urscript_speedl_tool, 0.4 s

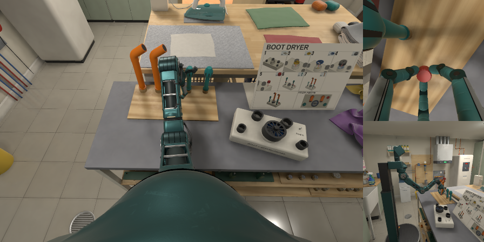R -23 587 539, 3 100 6, -15 6 -99, 26, tips 0 -20 151, 19 11 152, -19 11 152. Base. Camera 1455, 0 84 55, 100 0 0

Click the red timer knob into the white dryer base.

speedl(in_tool([0.126, 0.092, -0.046, -0.04, 0.11, 0.45]), a=5)
rq_move(235)
set_thumb([0.000, 0.000, 0.000])
set_index([0.000, 0.000, 0.000])
set_middle([0.000, 0.000, 0.000])
set_base([0.000, 0.000, 0.000])
